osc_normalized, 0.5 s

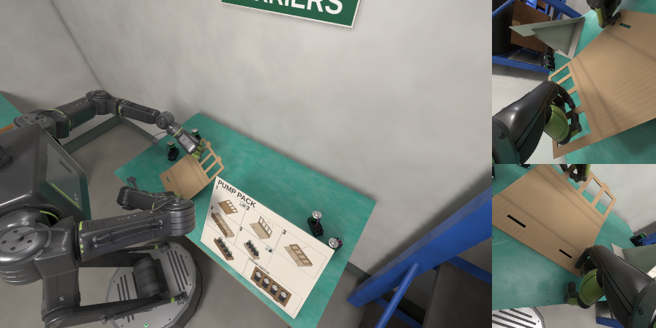R 301 30 800, 1 -1 -100, 100 -2 1, 17, tips 17 24 107, 17 68 106, 6 43 75, -10 40 66, -21 39 60. L 515 182 881, 48 0 -88, -6 100 -3, 3, tips 17 -33 107, 18 -58 108, 6 -45 63, -10 -43 55, -22 -42 50. Base. Camera 374 -597 1675, 29 58 -76, 87 -49 -5

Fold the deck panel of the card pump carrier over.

[0.000, 0.000, 0.000, 0.000, 0.000, 0.000, 0.61, 0.000, 0.000, 0.000, -0.005, 0.015, 0.012, 0.000, 0.000, 0.000, 0.000, 0.000, 0.000, 0.000, 0.000, 0.000, -0.255, 0.000, 0.300, 0.006, -0.590, 0.000, 1.00, 0.000, 0.000, 0.000, 0.000, 0.000, 0.000, 0.000, 0.000, 0.000, 0.000, 0.000, 0.000, 0.000, 0.000, 0.000, 0.000, 0.000, 0.000]
